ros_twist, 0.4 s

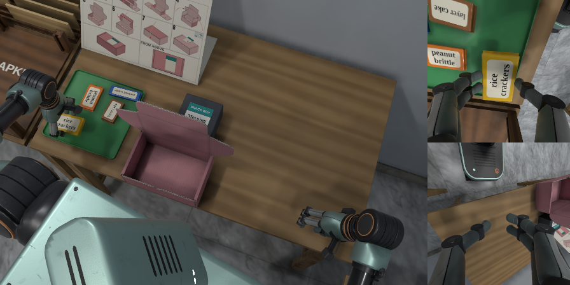R 370 -202 184, 0 42 -91, -1 91 42, 26, tips 0 -22 145, 12 21 146, -12 21 147. L 321 560 67, 0 2 -100, -96 -28 -1, 53, tips 0 35 145, 12 -35 146, -12 -35 146. Base. Camera 73 -88 1279, 31 18 -93, 49 -87 0

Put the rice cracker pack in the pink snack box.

right_twist: {linear: {x: 0.000, y: 0.000, z: 0.000}, angular: {x: 0.00, y: 0.00, z: 0.00}}
right_gripper: {position: 0.026}
right_thumb: {thumb_x: 0.000, thumb_y: 0.000, thumb_z: 0.000}
right_index: {index_x: 0.000, index_y: 0.000, index_z: 0.000}
right_middle: {middle_x: 0.000, middle_y: 0.000, middle_z: 0.000}
left_twist: {linear: {x: -0.056, y: -0.242, z: 0.101}, angular: {x: 0.02, y: 0.07, z: -1.26}}
left_gripper: {position: 0.038}
left_thumb: {thumb_x: 0.000, thumb_y: 0.000, thumb_z: 0.000}
left_index: {index_x: 0.000, index_y: 0.000, index_z: 0.000}
left_middle: {middle_x: 0.000, middle_y: 0.000, middle_z: 0.000}
cmd_vel: {linear: {x: 0.000, y: 0.000}, angular: {z: 0.000}}
